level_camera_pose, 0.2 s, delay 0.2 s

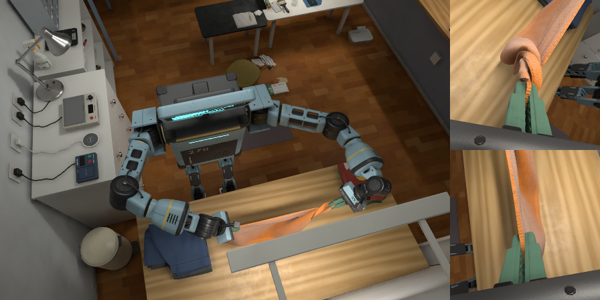R 38 1247 253, 54 83 13, 24 0 -97, 3. L 444 1250 347, -62 77 -14, -56 -30 77, 3. Base. Camera 2414, 0 90 44, 100 1 0
R509812313554583513524500403003 L611813337438577486444470577003 B500500500

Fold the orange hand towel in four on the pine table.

R509812314554583513524500403000 L610813338435575485435456562000
